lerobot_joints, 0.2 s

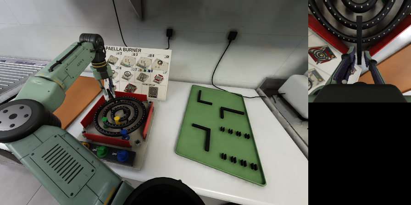R joints -78 105 82 75 -103 -101 135, 686 365 102, 0 0 -100, -71 70 0, 25. Torso joints 615. Base. Head 11 43. Camera 237 16 488, 72 14 -68, 20 -98 0
{"j1.pos": -77.6, "j2.pos": 105.2, "j3.pos": 82.1, "j4.pos": 75.2, "j5.pos": -102.8, "j6.pos": -101.4, "j7.pos": 134.7, "grip.pos": 20, "t1.pos": 615.0, "forward.pos": 0.0, "left.pos": 0.0, "turn_left.pos": 0.0, "pan.pos": 11.4, "tilt.pos": 43.0}

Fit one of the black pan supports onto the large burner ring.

{"j1.pos": -77.6, "j2.pos": 104.9, "j3.pos": 82.1, "j4.pos": 75.5, "j5.pos": -102.6, "j6.pos": -101.2, "j7.pos": 134.6, "grip.pos": 0, "t1.pos": 614.8, "forward.pos": -0.1, "left.pos": -0.2, "turn_left.pos": 0.0, "pan.pos": 11.2, "tilt.pos": 43.0}
